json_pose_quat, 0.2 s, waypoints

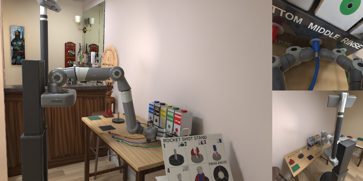R 822 -98 45, 94 1 -34, 18 -85 49, 8, tips 0 -19 159, 30 95 176, 0 12 161, -30 95 176. Base. Camera 245 -1502 622, 23 96 -15, 97 -22 5
{"arm": {"position": [0.822, -0.098, 0.045], "rotation": [0.151, 0.788, 0.223, 0.553], "gripper": 0.008, "thumb": [0.000, -0.019, 0.159], "index": [0.030, 0.095, 0.176], "middle": [0.000, 0.012, 0.161], "ring": [-0.030, 0.095, 0.176]}, "base": [0.000, 0.000, 0.000]}

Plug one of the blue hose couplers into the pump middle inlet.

{"arm": {"position": [0.826, -0.094, 0.047], "rotation": [0.150, 0.786, 0.225, 0.556], "gripper": 0.000, "thumb": [0.000, 0.001, 0.146], "index": [0.030, 0.094, 0.176], "middle": [0.000, -0.017, 0.141], "ring": [-0.030, 0.094, 0.176]}}
